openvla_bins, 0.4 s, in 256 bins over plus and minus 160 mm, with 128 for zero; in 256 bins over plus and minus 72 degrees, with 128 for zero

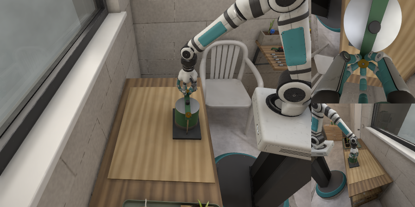R 177 -72 1058, 7 71 71, -71 -46 53, 23, tips 0 -20 147, 19 -6 146, 11 16 146, -11 16 147, -18 -6 146. Base. Camera 903, -6 -71 -70

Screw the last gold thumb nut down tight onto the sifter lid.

128 128 128 133 186 185 14 128 128 128 128 128 128 128 128 128 127 127 128 128 128 128 128 128 128
